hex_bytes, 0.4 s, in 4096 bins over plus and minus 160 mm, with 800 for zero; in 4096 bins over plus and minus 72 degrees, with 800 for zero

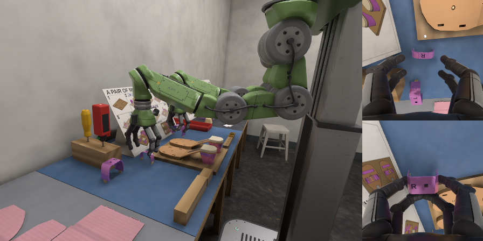R -11 293 909, -1 100 0, 80 1 -60, 56, tips 18 -35 146, 18 37 146, -18 5 139, -18 -5 138. L -130 281 635, 0 100 -1, 86 0 -51, 72, tips 18 44 147, 18 -44 146, -18 -44 146, -18 44 146. Base. Camera 347, 1 26 97, 100 -4 0

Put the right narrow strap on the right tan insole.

7479A56EF8047FA4AFAC58008107F98007E87F08008008008008048118008008008008008006D1800800800800800800800800800800800800800800800
